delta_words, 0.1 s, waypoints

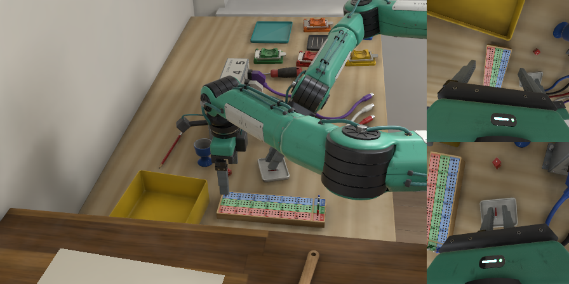R 74 882 1111, -47 88 -8, -17 0 99, 20. L -33 803 977, -1 100 0, 21 0 98, 100. Base. Camera 912, -5 59 81, 100 9 0

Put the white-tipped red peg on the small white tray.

R right 0 tipaway 0 L right 1 away 1 tipaway 0 B500500500
